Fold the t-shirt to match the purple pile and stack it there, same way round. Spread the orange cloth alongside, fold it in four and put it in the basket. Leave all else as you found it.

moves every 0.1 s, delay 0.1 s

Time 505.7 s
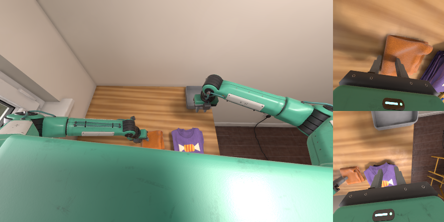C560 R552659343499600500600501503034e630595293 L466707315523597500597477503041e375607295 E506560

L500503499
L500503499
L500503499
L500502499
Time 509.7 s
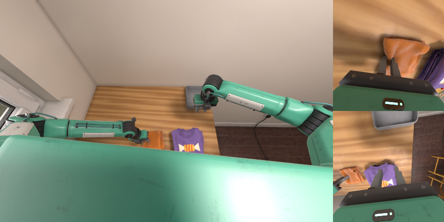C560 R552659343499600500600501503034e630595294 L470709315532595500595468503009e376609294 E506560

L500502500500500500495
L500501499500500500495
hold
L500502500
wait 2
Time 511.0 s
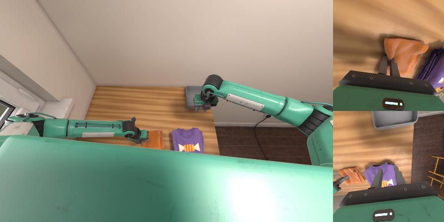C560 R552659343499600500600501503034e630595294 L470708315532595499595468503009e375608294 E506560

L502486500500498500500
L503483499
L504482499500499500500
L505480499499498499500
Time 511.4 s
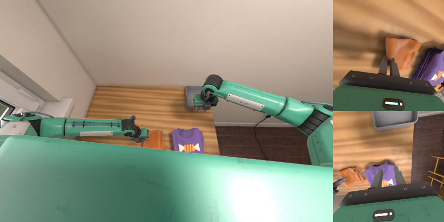C560 R552659343499600500600501503034e630595294 L471701315532595500595468505009e374606294 E506560

L505479500
L505477500500498500500
L506476500500498500500
L507475501499498500500e500492508
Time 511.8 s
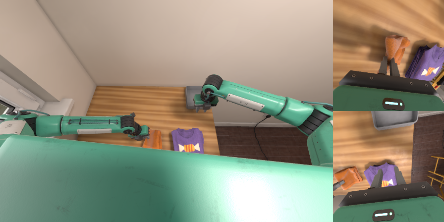C560 R552659343499600500600501503034e630595293 L473692315532595500594468508009e372604295 E506560

L507474501499498500500e500491509
L507474501499498500500
L507474502
L507474502500498499500
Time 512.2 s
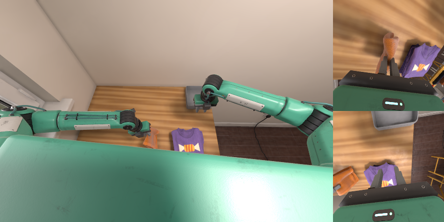C560 R552659343499600500600501503034e630595293 L476681316532595500594468511009e372601298 E506560

L506474503500497499500
L505474503499498500500
L505475504499499500500
L504477504499498500500
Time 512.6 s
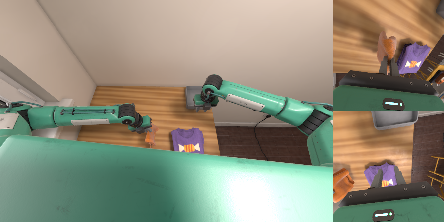C560 R552659343499600500600501503034e630595293 L478670318532595500594468513009e372598300 E506560

L503478504
L502479504500498500500e500491507
L501481504e500491507
L501484503e500492506
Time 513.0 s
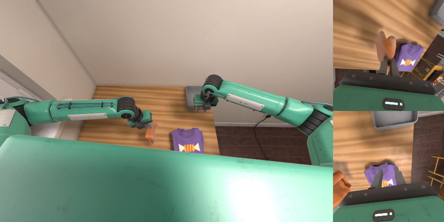C560 R552659343499600500600501503034e630595293 L479661320532595500594468516009e372594302 E506560

L500487503499499500500e499495503
L500491502e500497502
hold
hold
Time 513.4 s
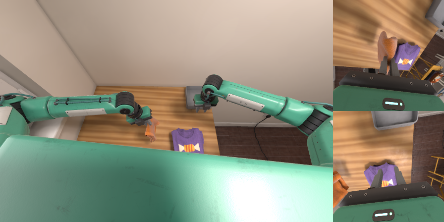C560 R552659343499600500600501503034e630595293 L479657321532595500593469517009e372593303 E506560

hold
hold
hold
hold
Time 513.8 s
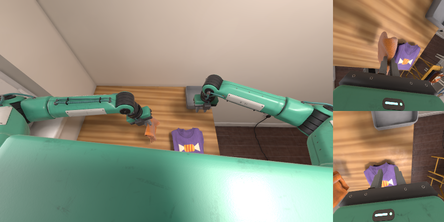C560 R552659343499600500600501503034e630595293 L479657321532595500593469516009e372593303 E506560

hold
hold
hold
hold
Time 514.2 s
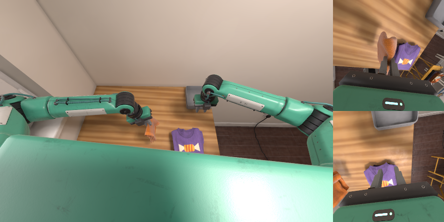C560 R552659343499600500600501503034e630595293 L479657321532595500593469516009e372593303 E506560

hold
hold
hold
L500498505501497500500
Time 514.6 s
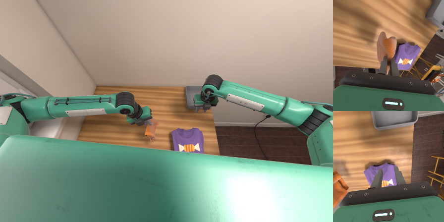C560 R552659343499600500600501503034e630595293 L479657321532595500593469516009e372593303 E506560

L501496513501496500500
L501495518501495499500
L502495521501494499500
L502495524501493500500
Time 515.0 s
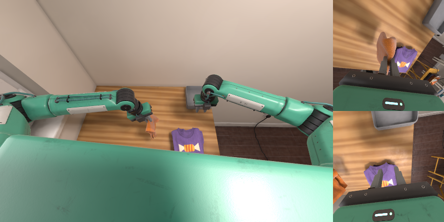C560 R552659343499600500600501503034e630595293 L480656328532595503592468523009e372593304 E506560

L502494527501492500500
L502493529502492500500
L501493530502491500500e508496510
L501494530502491500500
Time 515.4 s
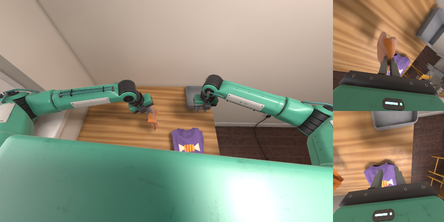C560 R552659343499600500600501503034e630595293 L480654341531595509589468533009e375592308 E506560

L502493531502491500500
L502493531501491500500
L502493531501492500500
L501493529502492500500
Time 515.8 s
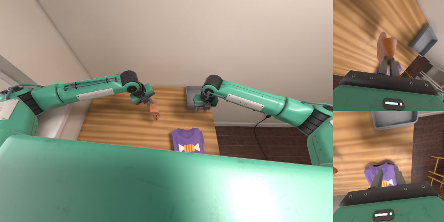C560 R552660343499600500600501503034e630595293 L481652355530594514584467543008e379592312 E506560

L501493527502492500500
L501494524502493500500
L501495522501494500500e508497509
L501495519501494500500
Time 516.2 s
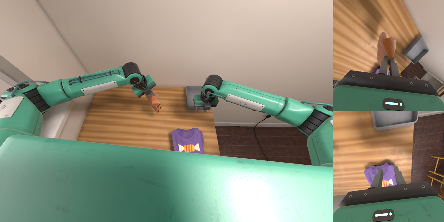C560 R552660343499600500600501503034e630595293 L482649366528594519579466551008e383591315 E506560

L501496515501495500500
L500498508
hold
hold
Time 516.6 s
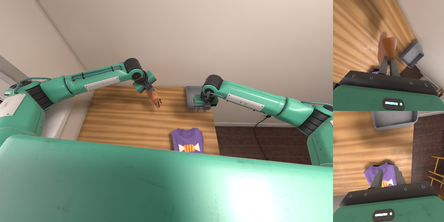C560 R552659343499600500600501503034e630595293 L482648371527594521577466554008e384591316 E506560

hold
hold
hold
hold
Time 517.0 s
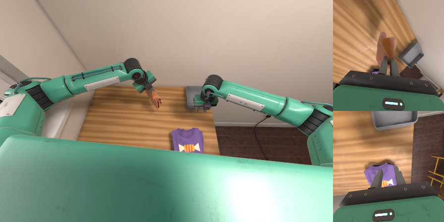C560 R552659343499600500600501503034e630595293 L482648371527594521577466554008e384591317 E506560

B500500499
B500500493
B500500481
B500500466
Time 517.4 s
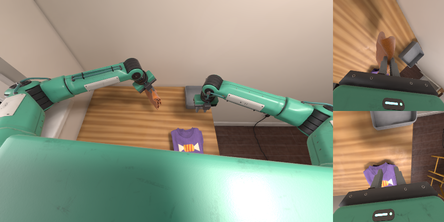C560 R552659343500600500600500503034e630595293 L482649371527594521577466554008e385591316 E506560

B500500453
B500500443
B500500435
B500500429
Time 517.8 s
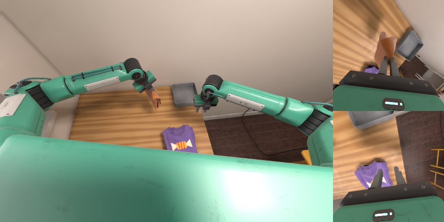C560 R552659343499600500600501503034e630595293 L482649370527594521577466554008e384591316 E506560

B500500426
B500500426
B500500429
B500500435
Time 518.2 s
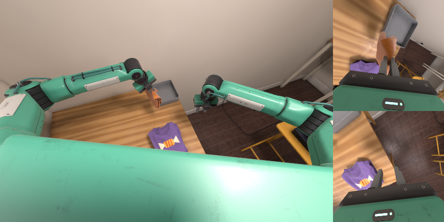C560 R552659343499600500600501503034e630595293 L482648370527594521577466554008e384591316 E506560

B500500444
B500500455
B500500468
B500500482
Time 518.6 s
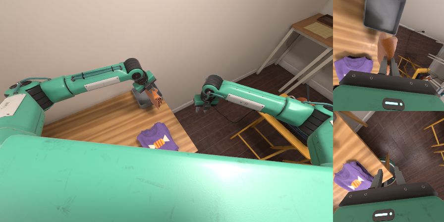C560 R551659343499600500600501503034e629595293 L482648371527594521577466554009e384591317 E506560

hold
hold
hold
hold
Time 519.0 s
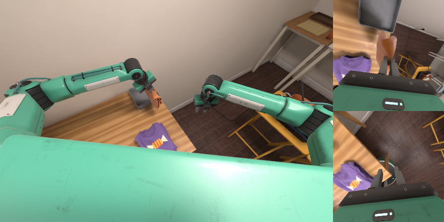C560 R552659343499600500600501503034e630595293 L482648371527594521577466554009e385591316 E506560

hold
hold
hold
hold
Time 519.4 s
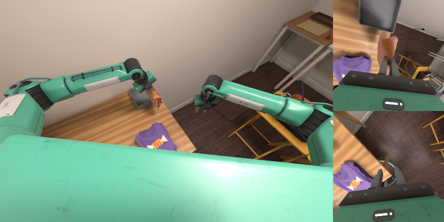C560 R552659343499600500600501503034e630595293 L482648371527594521577466554009e384591316 E506560

hold
hold
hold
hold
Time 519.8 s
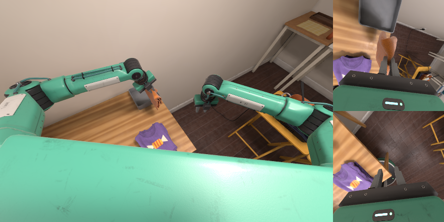C560 R552659343499600500600501503034e630595293 L482648371527594521577466554009e384591316 E506560

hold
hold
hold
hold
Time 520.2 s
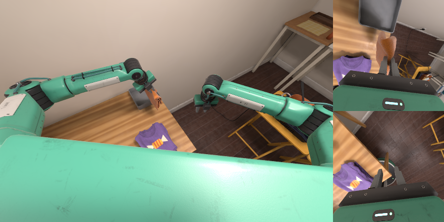C560 R552659343499600500600501503034e630595293 L482648371527594521577466554009e384591316 E506560

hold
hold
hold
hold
